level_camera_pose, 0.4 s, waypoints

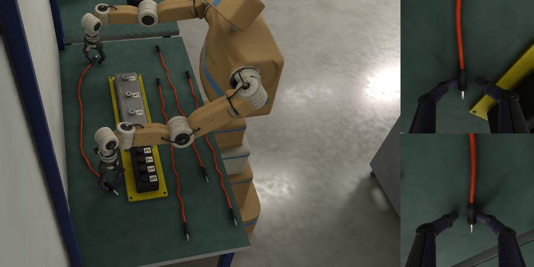R -366 1481 1672, -4 99 12, -93 -8 36, 33, tips 0 -24 146, 0 25 147. L -200 1481 976, 4 99 -11, 68 6 73, 35, tips 0 24 146, 0 -27 147. Base. Camera 1501, 7 76 64, 100 -9 0
R409870668496599512407492536033t500500500i500500500 L450870494504599489568506573035t500500500i500500500 B500500500

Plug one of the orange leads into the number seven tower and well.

R408870668496599512407492535030i500498500 L450869494504599489569506572031i500503499
